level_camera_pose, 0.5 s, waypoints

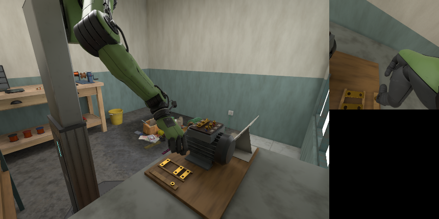R 46 330 474, 12 99 -9, 46 -13 -88, 12, tips 17 28 106, 17 67 108, 7 43 74, -10 40 66. Base. Camera 469, 0 32 95, 100 1 0
R512583368512599491546487412012t500500500i500500500m500500500r500500500 B500500500

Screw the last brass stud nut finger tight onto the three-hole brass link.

R504605359505600495532494405012t499499500
